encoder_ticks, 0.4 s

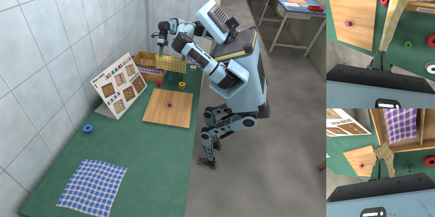R joints 129 9 -87 61 113 -84 44, 594 23 221, -7 38 -92, 14 -91 -39, 2. L joints 145 0 -100 88 118 -104 94, 417 -4 220, -6 37 -93, 15 -91 -38, 2. Torso joints 373. Base. Camera 46 1246 912, 28 -67 -68, -91 -41 3
3519,2154,1062,2738,3333,1096,2547,2,3701,2045,913,3053,3386,865,3118,2,373,0,0,2048

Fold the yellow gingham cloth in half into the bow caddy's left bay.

3517,2149,1062,2725,3333,1093,2540,0,3698,2043,911,3045,3384,864,3111,0,373,39,0,2048
